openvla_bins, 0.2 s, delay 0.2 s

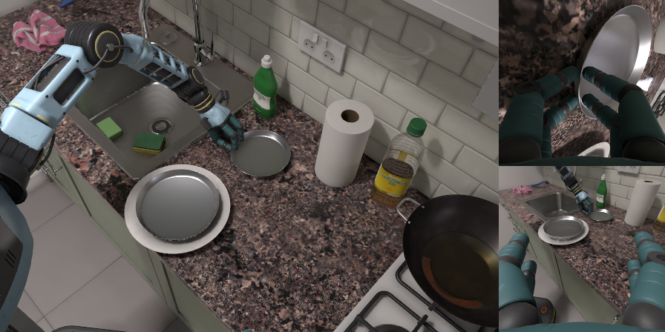R -69 292 738, -4 -64 77, 100 -3 2, 112, tips 19 -66 131, 19 66 131, -19 66 131, -19 -66 131. L -40 -68 1305, 56 69 46, 71 -10 -70, 2, tips 19 8 131, 19 -11 131, -19 -11 131, -19 8 131. Camera 1023, 1 -60 -80

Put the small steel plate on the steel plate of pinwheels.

128 128 128 128 128 128 255 128 128 128 128 128 128 128 128 128 128 128 128 128 121 121 128 128 128 0 128 120 123 128 140 120 128 140 120 128 116 121
